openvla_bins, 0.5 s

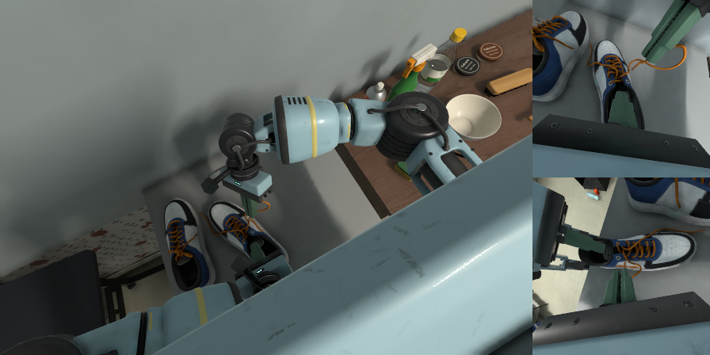R -37 82 616, 8 77 63, -80 -33 51, 3. L -26 173 614, -22 -33 92, 88 -48 4, 0. Base. Camera 744, -11 -33 -94

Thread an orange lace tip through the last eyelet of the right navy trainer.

129 128 128 128 128 128 14 128 128 128 128 128 128 1 128 128 128
